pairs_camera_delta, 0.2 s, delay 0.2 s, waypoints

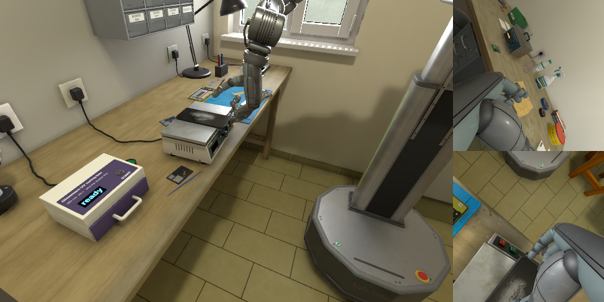R -1 -134 704, -76 38 52, 56 79 25, 53, tips 18 6 148, 18 101 149, 7 52 88, -11 48 78, -26 47 71. L 773 229 111, -86 31 -40, -48 -73 49, 114, tips 18 13 147, 25 -124 148, 5 -124 149, -15 -125 145, -33 -123 122. Camera 456, 2 -80 -60

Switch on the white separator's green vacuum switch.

R: position x=-9 y=+0 z=+0 rotation rx=+0.0 ry=-0.1 rz=+0.1 grip=-3 thumb thumb_x=+0 thumb_y=+3 thumb_z=+0 index index_x=+0 index_y=+0 index_z=+0 middle middle_x=+0 middle_y=+0 middle_z=+0 ring ring_x=+0 ring_y=+0 ring_z=+0 little little_x=+0 little_y=+0 little_z=-1 | L: position x=+0 y=+1 z=+0 rotation rx=+0.0 ry=+0.0 rz=+0.1
